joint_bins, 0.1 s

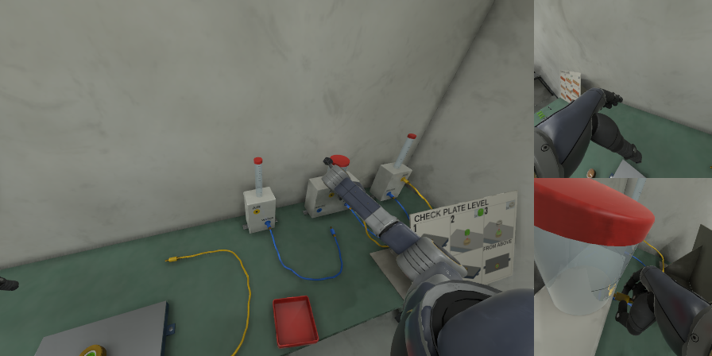R joints 55 61 -71 68 10 -88 105, 573 -520 115, 28 -12 -95, -8 -99 10, 1, tips 16 35 105, 19 57 108, 7 45 63, -10 44 56, -22 42 51. L joints 84 55 -48 124 39 -93 57, 440 419 314, 47 -12 -87, -62 -75 -23, 96, tips 15 12 123, 21 -106 124, 4 -106 125, -13 -107 122, -28 -104 102. Torso joints 590. Base. Camera 115 -27 665, 76 -24 -61, -30 -95 0

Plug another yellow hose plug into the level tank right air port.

128 127 128 127 128 130 128 0 128 128 128 128 128 128 128 128 128 128 128 128 128 128 128 128 128 128 128 128 128 128 255 128 128 128 128 128 128 128 128 128 128 128 128 128 128 128 128 128 128 128
